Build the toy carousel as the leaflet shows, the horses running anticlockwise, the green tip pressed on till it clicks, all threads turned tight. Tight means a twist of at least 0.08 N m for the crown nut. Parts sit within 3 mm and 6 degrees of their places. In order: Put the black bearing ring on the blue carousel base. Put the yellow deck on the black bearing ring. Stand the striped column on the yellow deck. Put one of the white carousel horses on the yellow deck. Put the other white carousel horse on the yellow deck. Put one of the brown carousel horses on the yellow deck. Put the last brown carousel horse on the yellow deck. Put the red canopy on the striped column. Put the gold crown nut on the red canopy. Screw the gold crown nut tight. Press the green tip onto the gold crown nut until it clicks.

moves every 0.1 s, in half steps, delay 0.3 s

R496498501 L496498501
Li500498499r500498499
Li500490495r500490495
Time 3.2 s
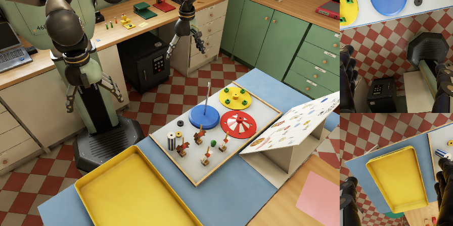C550 R440618360500600500592500539126t500425645i523574647m500574647r477574647e366531371 L514629441500600500408500461126t500576645i523426647m500426647r477426647e505530510

L499498501i500486493r500486493
Li500480489r500480489
Li500485491r500485491
Li500487491r500487491
Li500491493r500491493
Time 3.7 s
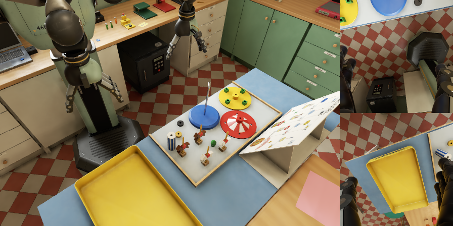C550 R439618360500600500592500539126t500425645i523574647m500574647r477574647e366531371 L514629441500600500408500461126t500576645i523412640m500426647r477412640e505530510

hold
hold
R499494501 L496492501
R499480501e504484501 L496478501e500482497
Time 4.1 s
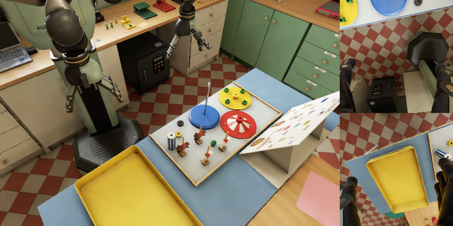C550 R439617360500600500592500539126t500425645i523574647m500574647r477574647e366531371 L514629441500600500408500461126t500576645i523399630m500426647r477399630e505530510

R496462501e504466501 L497462503e501466496
R496452501e503458500 L499452501e503456497
R496456501e504460501 L496454501e503458497
R497464503e504464499 L496464501e506462494
R499480501e504480499 L499480501e506478494
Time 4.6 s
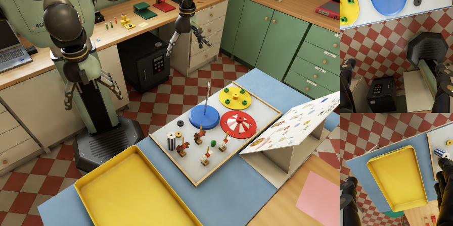C550 R440612360500600500592500539126t500425645i523574647m500574647r477574647e366525371 L514624441500600500408500461126t500576645i523399630m500426647r477399630e504523510

R497494500
hold
hold
hold
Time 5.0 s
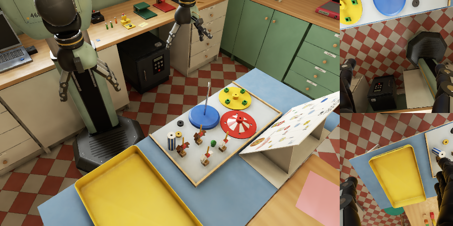C550 R440606360500600500592500539126t500425645i523574647m500574647r477574647e367520371 L514618441500600500408500461126t500576645i523399630m500426647r477399630e505518510

hold
L496498501 B504504507
B513513522
B524523539
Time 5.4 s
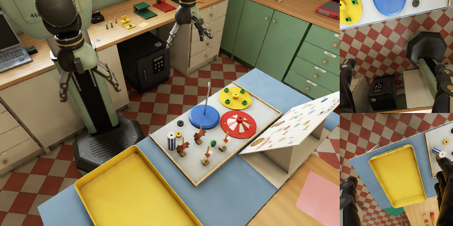C550 R440606360500600500592500539126t500425645i523574647m500574647r477574647e366520371 L514618441500600500408500461126t500576645i523399630m500426647r477399630e505518510

B532531552
B536536559
B535535558
B529529550
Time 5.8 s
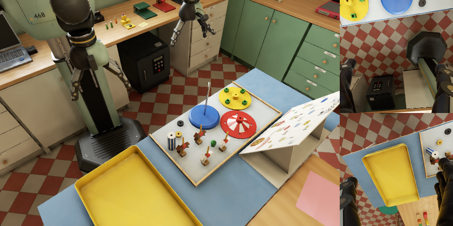C550 R456605361501600500588499547126t500425645i523574647m500574647r477574647e389520366 L524617449501600500412501453126t500576645i523399630m500426647r477399630e512518518

R484492507 B519520535
B508509516
hold
hold
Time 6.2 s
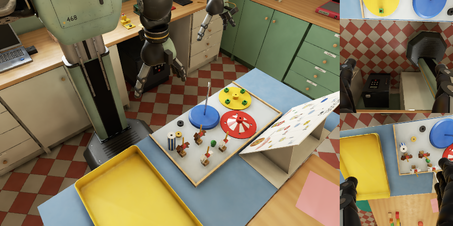C550 R496607369499600500579501561126t500425645i523574647m500574647r477574647e422520362 L549619466499600500420500439126t500576645i523399630m500426647r477399630e520518532

hold
hold
hold
hold
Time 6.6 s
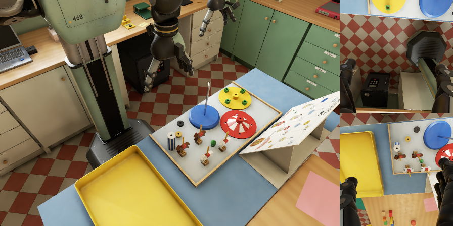C550 R495605370501600500579500562126t500425645i523574647m500574647r477574647e422520362 L546617468501600500421501438126t500576645i523399630m500426647r477399630e520518533

hold
hold
hold
hold
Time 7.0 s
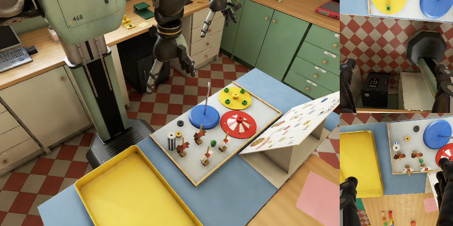C550 R498606371500600500579501562126t500425645i523574647m500574647r477574647e423520363 L549618468500600500421500438126t500576645i523399630m500426647r477399630e521518533

hold
L499502501499496501500
L497502500496492501500
L496504499494490503500
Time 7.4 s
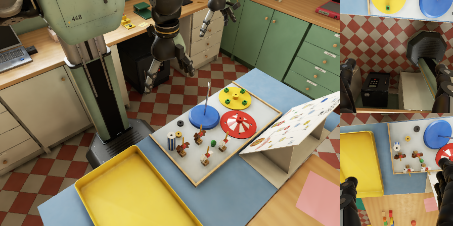C550 R496606370500600500579500562126t500425645i523574647m500574647r477574647e423520363 L548618468500600500421501438126t500576645i523399630m500426647r477399630e521518532

L494506497493488504500e507524516
L494510497490484507500
L496512496489480508500e508538523
L494514491489478511500e514544523
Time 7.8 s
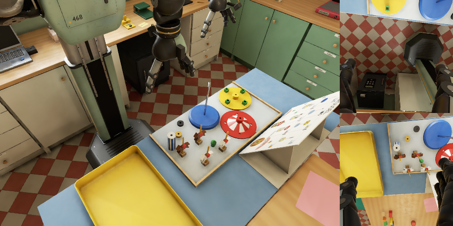C550 R497606370500600500579500562126t500425645i523574647m500574647r477574647e423520362 L548619468498600497425497434126t500576645i523399630m500426647r477399630e521522535

L490518487487476513500e515550521
L487520482486476514500e514554520
L485522476486476517500e517562517
L483524469487474518500e521568513
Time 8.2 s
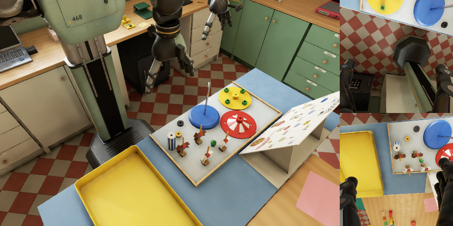C550 R497606370500600500579500562126t500425645i523574647m500574647r477574647e423520362 L547622466492599488437485424126t500576645i523399630m500426647r477399630e523531541

L481526460487474521500e524572507
L476526453487476524500e527574499
L472524446488478525500e530574490
L467522437491480525500e534576480
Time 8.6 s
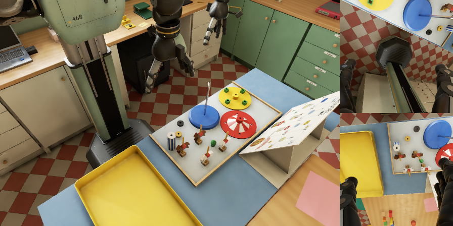C550 R497606370500600500579500562126t500425645i523574647m500574647r477574647e423520362 L544628459483595475456470416126t500576645i523399630m500426647r477399630e527545544

L462520430493482527500e536572471
L458516426494484525500e536568462
L455512423497488525500e537564452
L453506420500492525500e540556441
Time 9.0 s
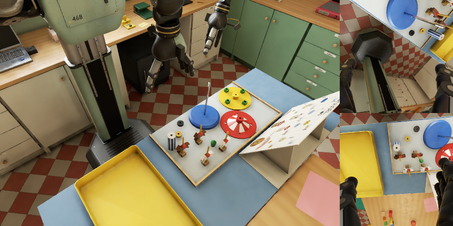C550 R497606370500600500579500562126t500425645i523574647m500574647r477574647e423520362 L538633447469588464477456413126t500576645i523399630m500426647r477398630e534560540

L450502420504494524500e543544430
L448498419505496520500e537534424
L447494420510496516500e537520415
L448492427513498513500e535508410
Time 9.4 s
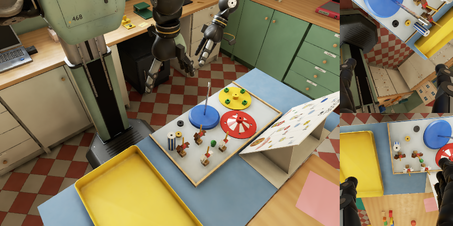C550 R497606370500600500579500562126t500425645i523574647m500574647r477574647e423520362 L528636429455580460494453412126t500576645i523399630m500426647r477398630e542572528

L451490433514500509500e530496408
L452490440518500504500e523482407
L458488446520498500500e519470408
L465488453520498495500e513460411
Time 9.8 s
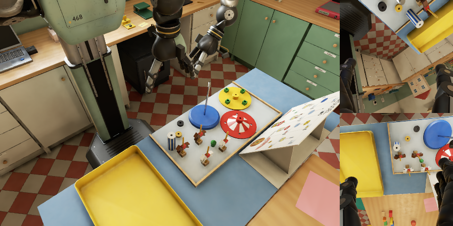C550 R497606370500600500579500562126t500425645i523574647m500574647r477574647e423520362 L517635413447577466501460408126t500576645i523399630m500426647r477398630e549574509

L473490462520498492500e508454417
L480488466520496489500e501444421
L489488472520494486500e495440426
L496486476519492482500e489440432
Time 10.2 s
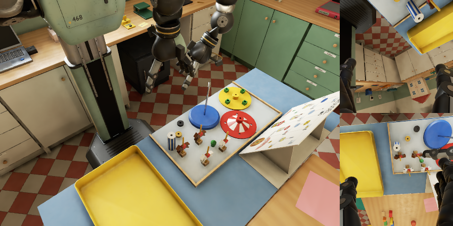C550 R497606370500600500579500562126t500425645i523574647m500574647r477574647e423520363 L509633401448582477502474403126t500576645i523399630m500426647r477398630e552566490

L503486480519490479500e485438436
L509486483516490479500e481438443
L514484486513490479500e478438452
L517484492513490479500e478444460
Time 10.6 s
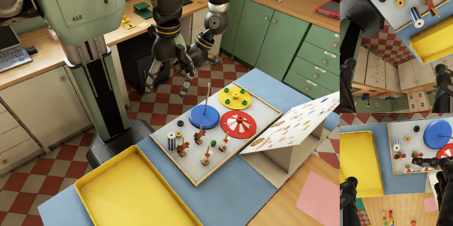C550 R497606370500600500579500562126t500425645i523574647m500574647r477574647e423520363 L508631395459590488505489401126t500576645i523399630m500426647r477398630e550553476

L520482492511488480500e476448464
L520482492509488480500e475450469
L517484494507490482500e476458473
L514486494506492483500e478464474
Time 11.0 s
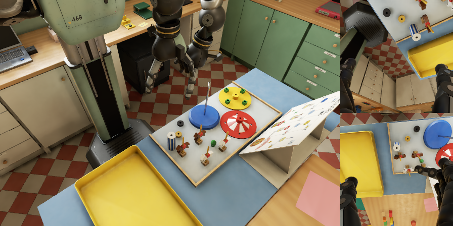C550 R497606370500600500579500562126t500425645i523574647m500574647r477574647e423520363 L513628393474596495512498401126t500576645i523399630m500426647r477398630e545540467

L510488496504494487500e480470477
L506490497503496489500e485478481
L501494499e489488486
L499496499501500496500e493492490
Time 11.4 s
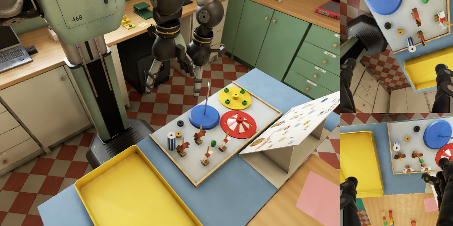C550 R497606370500600500579500562126t500425645i523574647m500574647r477574647e423520363 L517625391487599498519500402126t500576645i523399630m500426647r477398630e540531463

hold
hold
hold
hold
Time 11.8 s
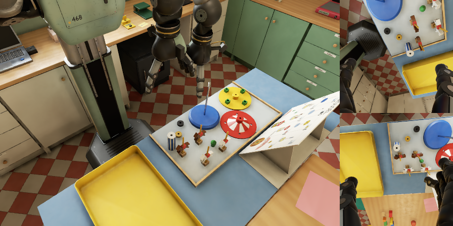C550 R497606370500600500579500562126t500425645i523574647m500574647r477574647e423520363 L518624391491600499521501402126t500576645i523399630m500426647r477398630e539529461

hold
L496496501
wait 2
L496498501
hold
R494498500 L496500501499498499500t500498500m500502500
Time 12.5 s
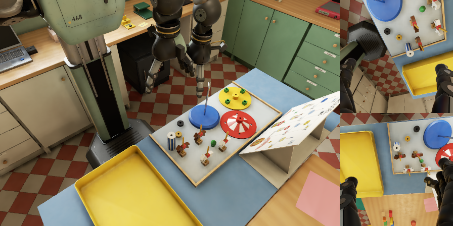C550 R497606370500600500579500562126t500425645i523574647m500574647r477574647e423520363 L518624391491600499521501402126t500576645i523399630m500426647r477398630e539529461

R479498493e487492496 L491506511499494499500t500495500m500505500
R459498484e468482487 L487512521500492497500t500492500m500508500
R435498474e446482471 L484518527500490497500t500490500m500510500
R413498465e430488457 L484524527500490497500t500490500m500510500
R404498460e417494453 L484528524501492499500t500491500m500511500
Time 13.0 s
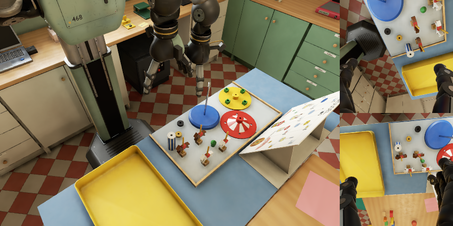C550 R493606369500600500579500562126t500425645i523574647m500574647r477574647e419517361 L517626393492600498524500403121t500571645i523399630m500431647r477398630e540530463

R401498457e414496455 L486530520501494499500t500493500m500511500
R399498457e411498461 L490532518501494499500t500494500m500511500
R399498460e410500468 L490532518501492499500t500494499m500511500
R399498460e408502475 L489534517500492497500t500493499m500511500
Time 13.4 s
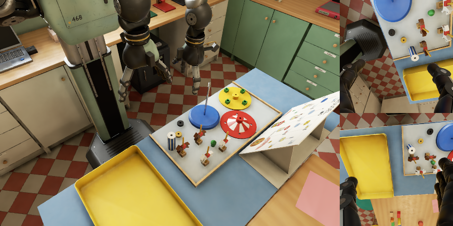C550 R473606360501600500579500562126t500425645i523574647m500574647r477574647e401515351 L515632398494600498530500405097t500560646i523399630m500445647r477398630e542533465

R400498458e410506479 L489534514500494497500t500492499m500511500
R400498458e408510484 L490536513500494497500t500492500m500512500
R400498458e408512489 L491536511501494499500t500491500m500512500
R400498458e410516494 L493536510500494500500t500491500m500511500
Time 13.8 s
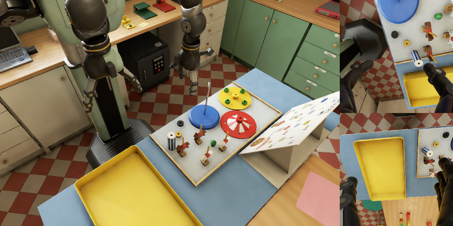C550 R452606351501600500579500562126t500425645i523574647m500574647r477574647e379515345 L513639402495600499535500407077t500553645i523399630m500458647r477398630e543537464

R400498458e409520499 L493536507499496499500t500491500m500505500
R406498461e415522502 L493538507500496497500t500491500m500504500
R413498465e426524505 L494538506501494499500t500490500
R434498473 L496538504500494500500t500489500
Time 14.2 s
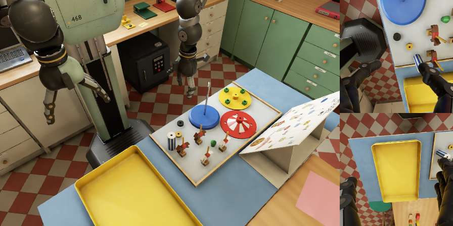C550 R430606342501600500579499562126t500425645i523574647m500574647r477574647e357519344 L511648403496600499539500408055t500543645i523399630m500470647r477398630e544541463

R458498483 L496538504499496499500t500497499i500499499m500506498r500499499
R480498494 L497538503499496499500t500489498i500501501m500518495r500501501
R496498501 L497538503500496500500t500498500i500499499m500499500r500499499
R500498503 L497538503501494499500t500497500m500499501
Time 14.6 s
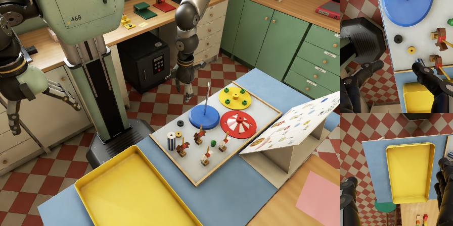C550 R415606335501600500578499562126t500425645i523574647m500574647r477574647e343524345 L510657404497600499543500410042t500533645i523398630m500473647r477398630e544546459

L496536501m500490502
L494536500499496499500i500498498r500498498e504542493
L497538500499496499500e503546492
L500538500499496499500
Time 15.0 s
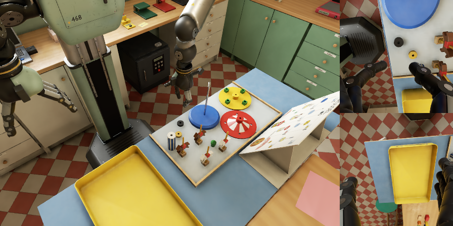C550 R414606335500600500578500562126t500425645i523574647m500574647r477574647e342524345 L510665404498600500546501411036t500530645i523399631m500476646r477399631e544552456

L499538499499496499500
L497538497501494499500
L497536497
L499536496499496499500
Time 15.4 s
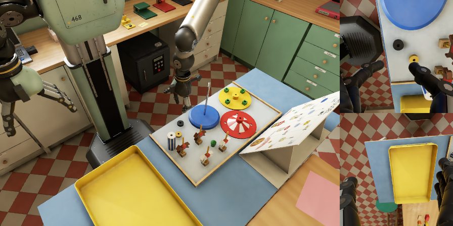C550 R414606335500600500579500562126t500425645i523574647m500574647r477574647e342524345 L509674403499600499549500413039t500530645i523399631m500472646r477399631e545560454

L499538499499496499500
Re504500499 L499534499499496499500e497534491
L499528499500496500500e499540499
L499516501e500530503
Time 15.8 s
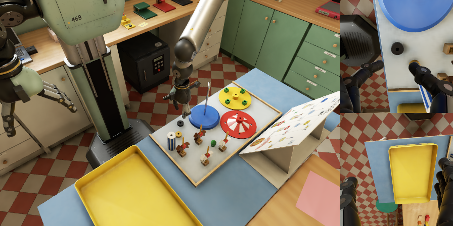C550 R414606335500600500579500562126t500425645i523574647m500574647r477574647e342524345 L509682402500600500552500414039t500530645i523399631m500472646r477399631e544566450

L500504503
L500500503499500499500
hold
hold
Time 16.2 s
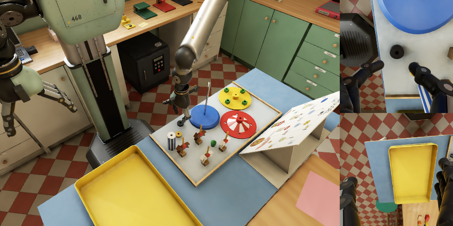C550 R414606335500600500579500562126t500425645i523574647m500574647r477574647e342524345 L509686401500600500553500415039t500530645i523399631m500472646r477399631e544571451

hold
hold
L503498503
R500496506
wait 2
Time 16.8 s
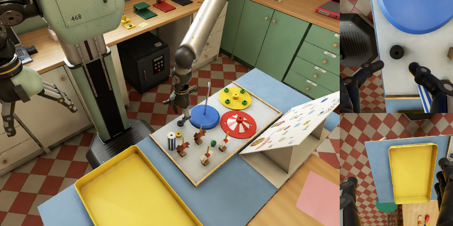C550 R414606335500600500579500562126t500425645i523574647m500574647r477574647e342524345 L509687402500600499553499415039t500530645i523399631m500472646r477399631e544572451

hold
L501516501
L501534501
L500544503
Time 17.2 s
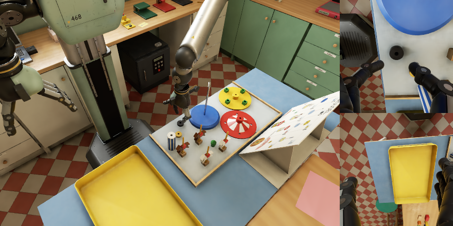C550 R414606335500600500579500562126t500425645i523574647m500574647r477574647e342524345 L509687402500600499553499415039t500530645i523399631m500472646r477399631e544571451

L499544501500500500500
L499536501
L499524501
L500512503
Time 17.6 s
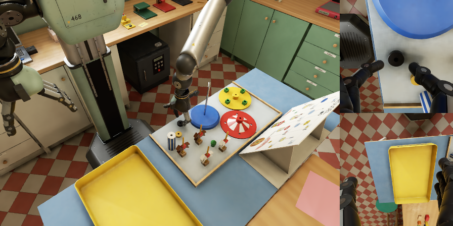C550 R414606335500600500579500562126t500425645i523574647m500574647r477574647e342524345 L510695402500600500553500415039t500530645i523399631m500472646r477399631e542577449

hold
hold
Lt500500501
Lm500500501
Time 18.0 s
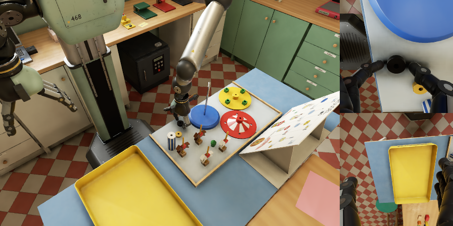C550 R414606335500600500579500562126t500425645i523574647m500574647r477574647e342524345 L509699402500600500553500415039t500530644i523399631m500472646r477399631e542580449

hold
Lt500499500m500501500
Lt500495500m500505500
hold
Lt500495500m500505500
Lt500495500m500505500
Lt500495500m500505500
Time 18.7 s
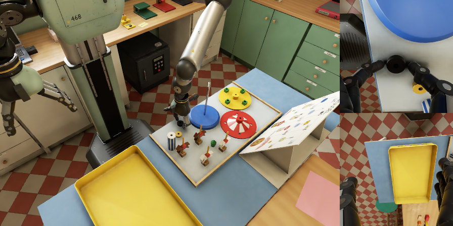C550 R414606335500600500579500562126t500425645i523574647m500574647r477574647e342524345 L510699401500600500553500415034t500527645i523399631m500475647r477399631e542580449

Lt500494500m500505500
Lt500499500i500498498m500501500r500498498
Lt500496498i500499499m500505498r500499499
Li500501501r500501501
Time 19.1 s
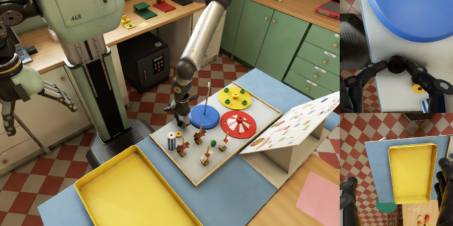C550 R414606335500600500579500562126t500425645i523574647m500574647r477574647e342524345 L510699401500600499553499415028t500524645i523399631m500478647r477399631e542579449

L499500504t500495499i500502502m500506499r500502502
L499492504i500503502m500505499r500503502
L500482503
L500474500
L500472503i500504503r500504503
L500474503i500505504r500505504
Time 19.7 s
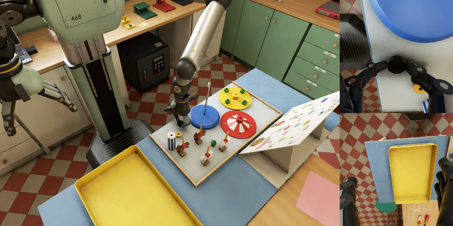C550 R414606335500600500579500562126t500425645i523574647m500574647r477574647e342524345 L510698402500600500553500415026t500523645i523403634m500479647r477403634e542579449

L499478501
L499488501
hold
Li500499499r500500499
